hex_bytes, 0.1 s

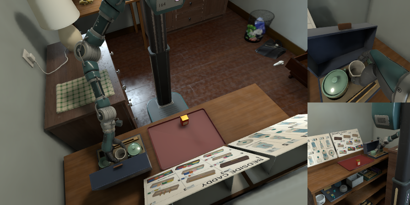R -270 838 284, 41 88 -24, -50 0 -86, 50, tips 15 13 125, 24 78 125, 6 78 125, -10 43 56, -22 42 51. Base. Camera 902, -9 81 58, 99 11 0

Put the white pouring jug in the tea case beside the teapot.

8068027F680080080075F8007E28008018147FE8008137FF800800800800800800800800800
